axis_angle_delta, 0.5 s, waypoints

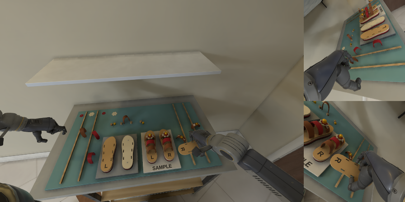R 407 -195 99, 0 -1 -100, 96 29 -1, 33, tips 15 14 111, 16 79 110, 6 44 68, -10 42 60, -22 41 54. L 397 499 139, 0 0 -100, -57 82 0, 41, tips 15 -9 116, 15 -85 117, 6 -43 74, -10 -40 66, -21 -39 60. Base. Camera 115 5 670, 73 4 -68, 5 -100 0

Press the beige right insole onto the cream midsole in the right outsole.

right position: 3.0 8.7 3.2; rotation: 0.00 0.02 1.00 19.2; gripper: 1.8; thumb: 0.1 1.1 -0.2; index: 0.1 -1.1 -0.3; middle: 0.0 0.1 -0.4; ring: 0.0 0.2 -0.4; little: 0.0 0.1 -0.1
left position: 0.0 0.1 0.0; gripper: 4.1; thumb: 0.0 0.0 0.0; index: 0.0 0.0 0.0; middle: 0.0 0.0 0.0; ring: 0.0 0.0 0.0; little: 0.1 0.0 -0.1
base: 0.0 0.0 0.0
